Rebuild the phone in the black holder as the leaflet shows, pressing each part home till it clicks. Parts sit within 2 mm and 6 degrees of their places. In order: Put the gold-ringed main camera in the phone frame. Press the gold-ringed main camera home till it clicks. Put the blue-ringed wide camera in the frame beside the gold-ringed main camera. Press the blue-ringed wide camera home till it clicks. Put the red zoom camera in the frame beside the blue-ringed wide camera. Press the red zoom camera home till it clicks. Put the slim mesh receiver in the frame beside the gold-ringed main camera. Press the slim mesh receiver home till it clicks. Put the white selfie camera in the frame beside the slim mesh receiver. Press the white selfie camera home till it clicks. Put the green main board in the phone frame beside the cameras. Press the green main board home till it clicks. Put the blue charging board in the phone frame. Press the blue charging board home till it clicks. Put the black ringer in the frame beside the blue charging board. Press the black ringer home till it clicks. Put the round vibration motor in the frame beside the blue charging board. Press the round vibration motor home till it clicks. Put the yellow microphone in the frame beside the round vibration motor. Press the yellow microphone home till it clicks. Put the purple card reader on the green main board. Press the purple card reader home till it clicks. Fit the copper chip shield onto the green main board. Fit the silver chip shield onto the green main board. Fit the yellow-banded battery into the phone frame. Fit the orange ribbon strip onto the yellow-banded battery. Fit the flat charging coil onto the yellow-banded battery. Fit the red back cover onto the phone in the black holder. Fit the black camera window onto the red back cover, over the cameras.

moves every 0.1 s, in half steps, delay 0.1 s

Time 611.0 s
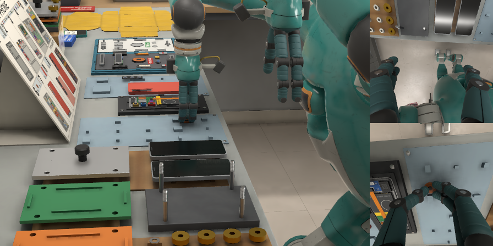C523 R502629574499600500509500400005t500487646i512510647m488509647e503567650 L541583499500600500489500599126t500575645i512426647m488426647e563551432

hold
hold
R500490500
R500480502500502500500
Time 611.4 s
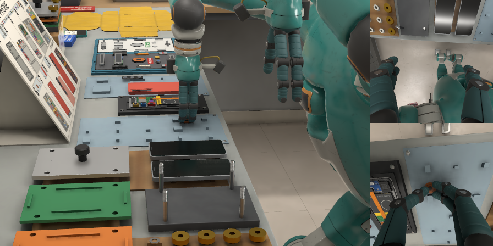C523 R502629574499600500509500400005t500487646i512510647m488509647e503567650 L541583499500600500489500599126t500575645i512426647m488426647e563551432

R494466510500516500500
R488458521498534500500
R485466534500554500500
R481482543500568500500e525480538
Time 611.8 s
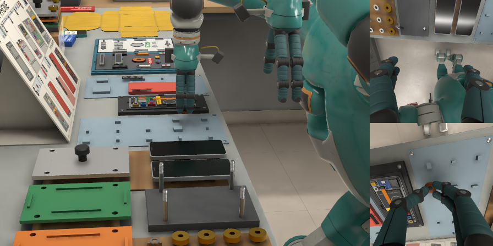C523 R501622577499600499497499400005t500487646i512510647m488509647e504564652 L541583499500600500489500599126t500575645i512426647m488426647e563551432

R479494546500574500500
R480498547500574500500
R480502547500574500500
R479504546500572500500
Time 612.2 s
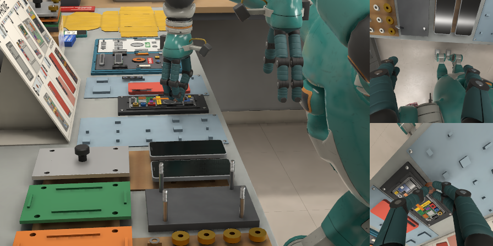C523 R496620587499600499445499416005t500487646i512510647m488509647e510561661 L541583499500600500489500599126t500575645i512426647m488426647e563551432

R480504541500566500500
R483506536500558500500
R487510525502542500500e514494517
R491512516502526500500
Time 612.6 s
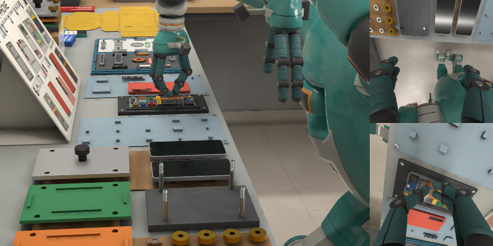C523 R492621596499600499411499453005t500487646i512510647m488509647e515561668 L541583499500600500489500599126t500575645i512426647m488426647e563551432

R495512507500512500500
R500514502500504500500
R502512500
R500508500
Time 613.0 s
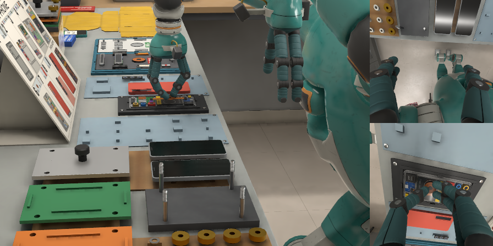C523 R491624598500600500406500465005t500487646i512510647m488509647e516561669 L541583499500600500489500599126t500575645i512426647m488426647e563551432

R500506500
hold
hold
hold
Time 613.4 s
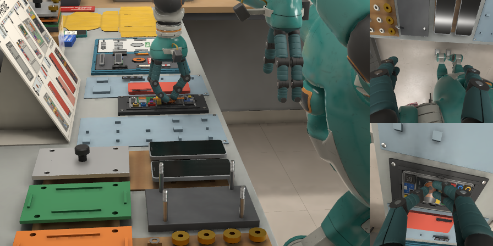C523 R491625598500600500406500465005t500487646i512510647m488509647e515562669 L541583499500600500489500599126t500575645i512426647m488426647e563551432

R500504500
R500506500
R500510500
R500516500
R500522500
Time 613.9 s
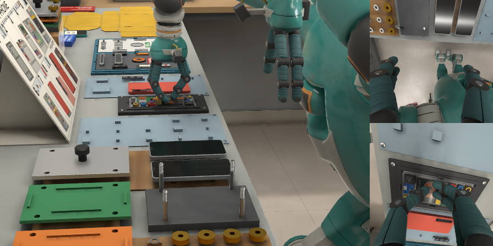C523 R491625598500600500406500465005t500487646i512510647m488509647e515562669 L541583499500600500489500599126t500575645i512426647m488426647e563551432

R500526500
R500528500
hold
hold
R498502500500500500500
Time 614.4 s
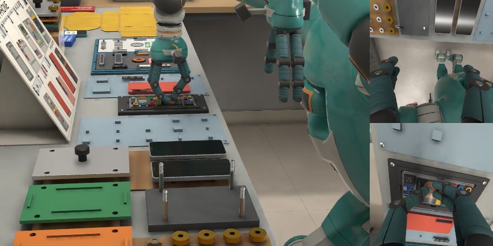C523 R491626598499600500406499465005t500487645i512510647m488509647e515562669 L541583499500600500489500599126t500575645i512426647m488426647e563551432

hold
hold
hold
R500500500
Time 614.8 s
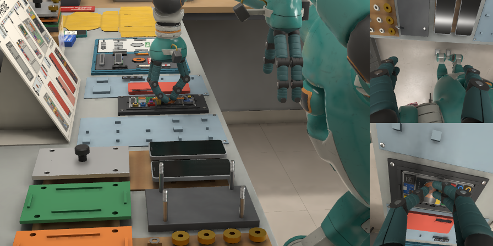C523 R491625598500600500406499465005t500487646i512510647m488509647e515562669 L541583499500600500489500599126t500575645i512426647m488426647e563551432

hold
hold
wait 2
R500508500t500504498i500497499m500497499
R502522500t500490500i500512501m500512501
